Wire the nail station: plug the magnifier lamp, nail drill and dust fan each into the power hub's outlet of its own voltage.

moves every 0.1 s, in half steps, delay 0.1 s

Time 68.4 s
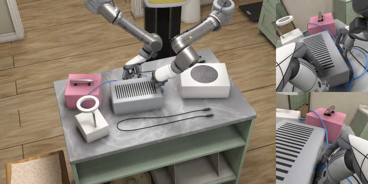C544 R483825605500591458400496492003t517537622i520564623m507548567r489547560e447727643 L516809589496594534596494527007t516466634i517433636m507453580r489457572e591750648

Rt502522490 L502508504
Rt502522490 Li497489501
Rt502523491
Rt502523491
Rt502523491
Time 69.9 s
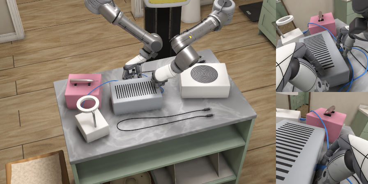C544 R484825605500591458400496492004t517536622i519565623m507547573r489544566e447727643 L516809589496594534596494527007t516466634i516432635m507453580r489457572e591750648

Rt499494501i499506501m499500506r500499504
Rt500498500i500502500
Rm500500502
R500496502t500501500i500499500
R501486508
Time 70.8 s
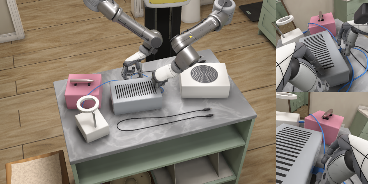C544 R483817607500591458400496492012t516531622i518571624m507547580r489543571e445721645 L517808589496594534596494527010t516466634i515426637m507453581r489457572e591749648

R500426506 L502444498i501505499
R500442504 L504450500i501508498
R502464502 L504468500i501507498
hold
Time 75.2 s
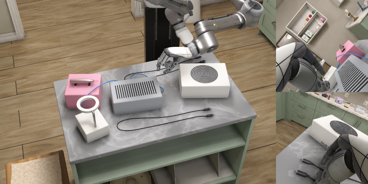C544 R563820660525597506535497406007t517534622i518567624m507547580r489543572e491713643 L519783582449581472585553499007t516466634i516432635m507453580r489457572e626758656

R509514509500492500500
hold
R498498502
hold
hold
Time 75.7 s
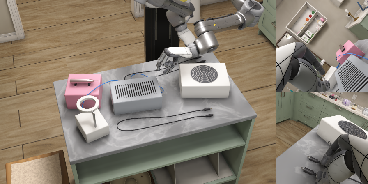C544 R565823662524597508540498408007t517534622i518567624m507547580r489543572e494716643 L518783582449581472585553499007t516466634i516432635m507453580r489457572e626758656

hold
L496498502
R496500500 L494498502
L494498502
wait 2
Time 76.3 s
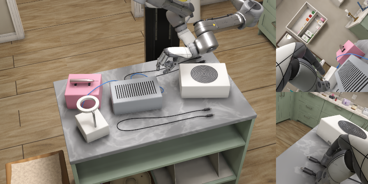C544 R565823661524597508540498408007t517534622i518567624m507547580r489543572e494716643 L518783582449581472585553499007t516466634i516432635m507453580r489457572e626758656

hold
R506508505
R513518509e518518499
R517530513500500498500e524530498
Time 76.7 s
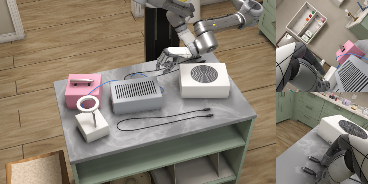C544 R567825662524597508540498408007t517534622i518567624m507547580r489543572e496718643 L518783582449581472585553499007t516466634i516432635m507453580r489457572e626758656

R519534512
R513532509
R506524505500500500500
R502518504
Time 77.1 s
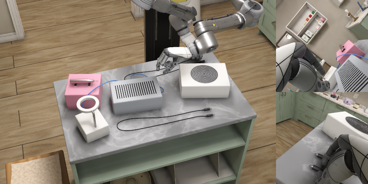C544 R570831664525597508540497408007t517534622i518567624m507547580r489543572e499723643 L518783582449581472585553499007t516466634i516432635m507453580r489457572e626758656

R502514504
R500508502
hold
L498500502
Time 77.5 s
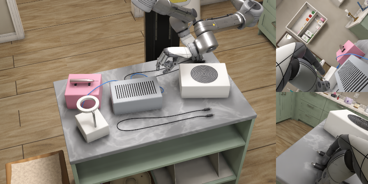C544 R570833664525597508540497408006t517534622i518567623m507547580r489543572e500726643 L518783582449581472585553499007t516466634i516432635m507453580r489457572e626758656

hold
Rt500501501i500499501
Rt500504501i500496501
hold
Rt501505500i501495500
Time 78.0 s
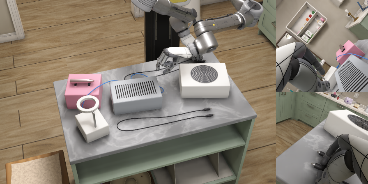C544 R570833664525597508540497408005t517535622i518566624m507547580r489543572e500726643 L518783582449581472585553499007t516466634i516432635m507453580r489457572e626758656

R498504504t501505500i501495500
Rt500501500i500497500
Rt501508497i501492496m500500499r500500498
Rt502516493i503484491m500500497r500500497
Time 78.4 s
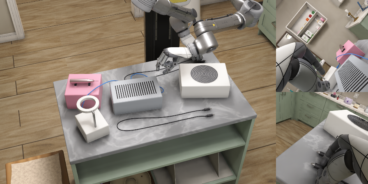C544 R570833664525597508540497408000t518539622i519563624m507547580r489543572e500726643 L518783582449581472585553499007t516466634i516432635m507453580r489457572e626758656

Rt502522490i504479487m500500496r500500497
Rt502521491r500500497
Rt502521491m500500497r500500497
Rt502520491m500500497r500500497
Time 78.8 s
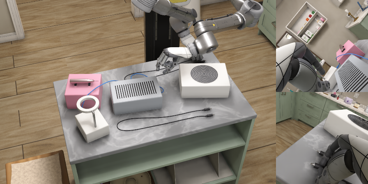C544 R570834664525597508540497408000t518541621i520561623m507547576r489543568e500727643 L518783582449581472585553499007t516466634i516432635m507453580r489457572e626758656

Rt502520491m500500497r500500497
R498498502t502520491m500500497r500501497
R498484502t502520491m500500497r500501497
R498464502t502518493i503482490m500500497r500501497
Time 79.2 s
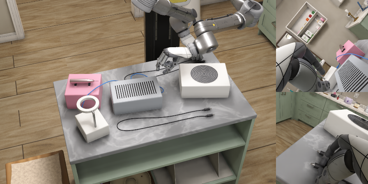C544 R570834664525597508540497408000t518541621i520561623m507547573r489544564e500727643 L518783582449581472585553499007t516466634i516432635m507453580r489457572e626758656

R498434502t501513496i501487494m500500497r500501497
R498408502t501508498i501492497m500501497
R498392498500502500500t501510496i502490495r500501499e470398521
R492388497502506500500t501512495i502487493m500501499r500502499e464394527
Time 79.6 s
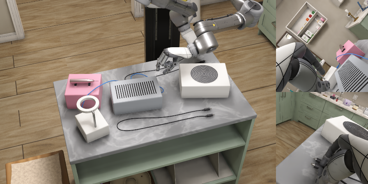C544 R570822664525597508540497408000t518540622i519562624m507547569r489545561e498716644 L518783582449581472585553499007t516466634i516432635m507453580r489457572e626758656

R479404488506516503500t502514494i503485492m500501499
R464426477510526505500t502516493i504483490
R455458470514534505500t502519492i504481489
R453484466514536503500t502521491i504480488
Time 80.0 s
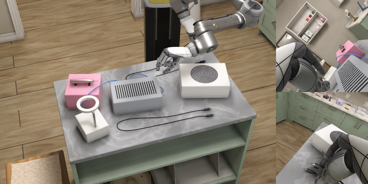C544 R565801660524597509527502404000t518541621i519561623m507548567r489547560e487696650 L518783582449581472585553499007t516466634i516432635m507453580r489457572e626758656

R451498466514536503500t502521491
R451500468514538503500t502519492i504481489
R451500468516538503500t502515494i503484491e456502498
R451500468516536501500t501510496i502489494
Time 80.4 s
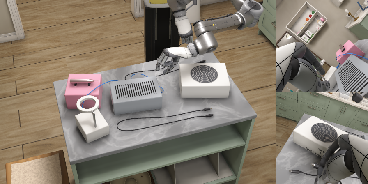C544 R557801654526596512504512401000t518541622i520561623m507548567r489547560e480696649 L518783582449581472585553499007t516466634i516432635m507453580r489457572e626758656

R451498468514536499500t501509497i502490496
R449500468514536499500t501509497i502490495
R449500468514538499500t501509497
R451500468514538497500
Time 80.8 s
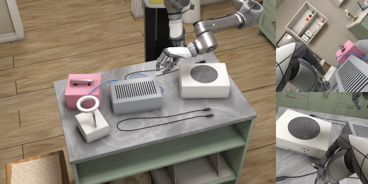C544 R545801647530594516476524406000t518540622i519562624m507548567r489547560e467698648 L518783582449581472585553499007t516466634i516432635m507453580r489457572e626758656

R451500470514536497500
R451500470514536495500
R451500470511536493500
R449500470511538493500e448512506
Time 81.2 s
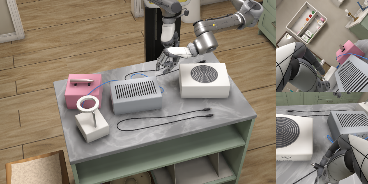C544 R536801640538591516453534418000t518540622i519562624m507548567r489547560e456700649 L518783582449581472585553499007t516466634i516432635m507453580r489457572e626758656

R449500470511536493500
R451498470511536491500
R451500470509536491500
R451500470509538491500
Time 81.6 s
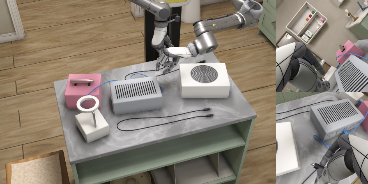C544 R527801634546588513438542434000t518540622i519562624m507548567r489547560e447702650 L518783582449581472585553499007t516466634i516432635m507453580r489457572e626758656

R451500470509538489500
R452500472507536487500 L500500504
R452500472505536488500t501510497 L500510504
R452500474505536488500t501510497e457512518 L502526504
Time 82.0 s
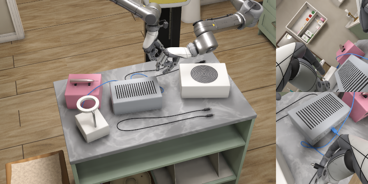C544 R516801626556583503426552457000t518540622i519562624m507548567r489547560e433706655 L518784582449581472585553499007t516466634i516432635m507453580r489457572e626759656

R452506472505538488500t501510497 L504548504
R454516474505536488500t501510496 L504568504
R462548477503530490500t501511495i502489494 L502582504e484550505
R470580482501524492500t501513494i502486492 L500586502500500498500
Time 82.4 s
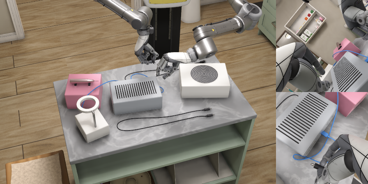C544 R508802620562578492423559477000t518540622i519562624m507548567r489547560e426708657 L518793583449581472585553499007t516466634i516432635m507453580r489457572e625765657

R483592491t501511496i502489494 L500572502
R494584500500506498500t501513495i503487493 L500552500
R502562504t501515494i503484491 L500532502
R502540506t502517493i504482490e515524485 L500520504
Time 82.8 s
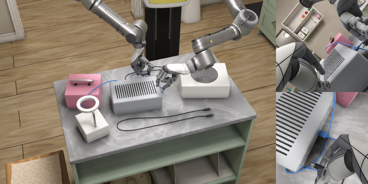C544 R504819617564576486423563486000t518541622i519562624m507548567r489547560e426718654 L518808582450582472585552499007t516466634i516432635m507453580r489457572e623773659

R502518504t502519491i502480488e511510491 L500510504
Rt501514494i499486492e506502496
R500500502t501509497i502491496
R500498502t501509497
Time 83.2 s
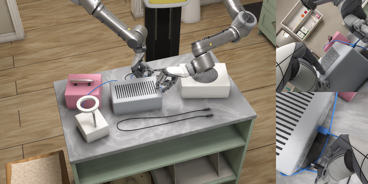C544 R504825618564575485423563487000t518541622i519561623m507548567r489547560e427721652 L518811582450582472585552499007t516466634i516432635m507453580r489457572e622776659

Rt501509497i502490495
hold
L504496504
R504496502
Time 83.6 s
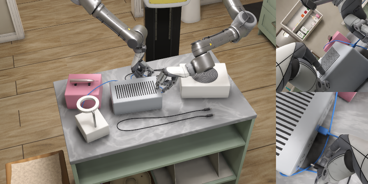C544 R504825617564576485423562487000t518540622i519561624m507548567r489547560e427721652 L518811582450582472585552499007t516466634i516432635m507453580r489457572e622775659

L504496502
hold
hold
hold
R502498496502502500500 L500500504
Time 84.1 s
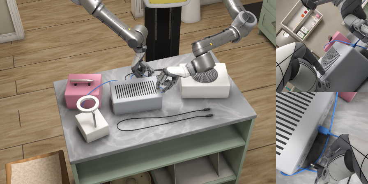C544 R504825617564576485423562487000t518540622i519561624m507548567r489547560e428721652 L518811582450582472585552499007t516466634i516432635m507453580r489457572e622775659

R503498488 L500504504
R503498484504504502500 L500506502
R503498486504504502500 L502506502
R503498492 Li500501500
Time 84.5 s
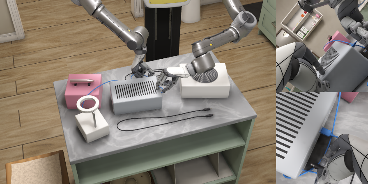C544 R504825615563576486422562490000t518540622i519561624m507548567r489547560e428721652 L518812582450582472585552499008t516466634i516432636m507453580r489457572e622776659

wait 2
Li500503499
hold
Li501504499
hold
R500500502
Li501505499
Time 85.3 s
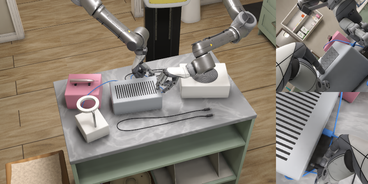C544 R504825614563576486422562490000t518540622i519561624m507548567r489547560e429722651 L518812582449582472585553499008t516466634i516431636m507453580r489457572e622776660

hold
hold
R502498498 L500504504i501505499
R502496496 L500506504i501506499
R503496494
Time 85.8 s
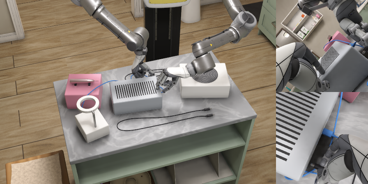C544 R504825613563576486422562490000t518540622i519561624m507548567r489547560e429722651 L518812582449581472585553499008t516466634i516431636m507453580r489457572e622776660

R503496494
R501498492 Li501507499
R501498492t501511496i502489494
Rt501511496 Li501507498
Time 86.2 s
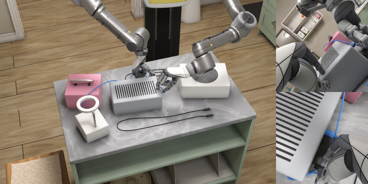C544 R505825612563576486422562491000t518540622i519561624m507548567r489547560e429722651 L518812582449581472585553499008t516466634i516432636m507453580r489457572e622777660

Rt502513495i503487493
Rt502515493i503485491 Li501507498
Rt502517492i503483489
Rt502519491i503481488 Li501507498
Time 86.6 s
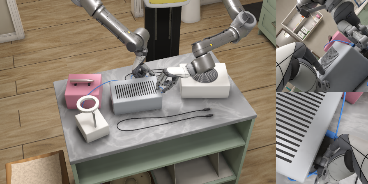C544 R505825612563576486422562491000t518541622i519561623m507548567r489547560e429723651 L518812582449581472585553499007t516466634i516432636m507453580r489457572e622777660

Rt503522490i505480488
R502498496t503522490i504480488
R503500492t502522490
R503500488t502522490 Li501508498
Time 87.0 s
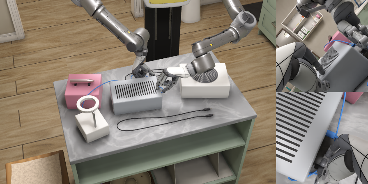C544 R505825611563576486422562491000t518541622i519561623m507548567r489547560e430723651 L518812582449581472585553499008t516466634i516432636m507453580r489457572e622777660

R503498486t502522490
R503498484t502522490
Rt502522490
Rt503522489
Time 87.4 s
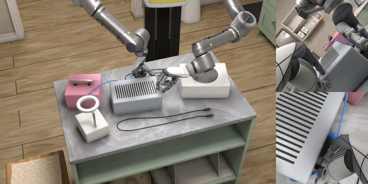C544 R505824610563576486422562490000t518541622i519561623m507548567r489547560e430723651 L518812582449581471585553499007t516466634i516432636m507453580r489457572e622777660

Rt503522489
Rt503522489
R502498496t503522489
R502498498t503522489
R500498500t503522489
R500498504t503522489
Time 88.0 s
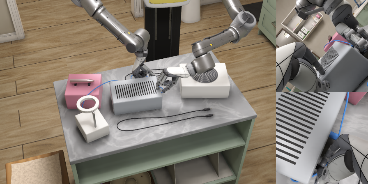C544 R505825610563576486422562490000t518541622i519561623m507548567r489547560e430723650 L518812582449581472585553499007t516466634i516432636m507453580r489457572e622777660

R500498504t503522489 L502506502500500498500i501508497
Rt502522489
Rt502517493i503485492
Rt501511495i502490495
Rt501510496i501492496 Li501509498
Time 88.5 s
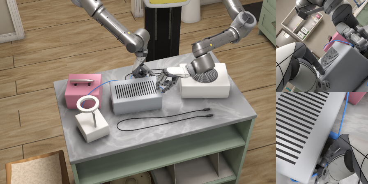C544 R505825610563576486422562490000t518541622i519561623m507548567r489547560e430723651 L518812582449581472585553499007t516466634i516432635m507453580r489457572e622777660

Rt501510496 L502498502500500500500
Rt501510496
hold
L500502504i501505499
L500498504500500500500i500504499
Li500503499
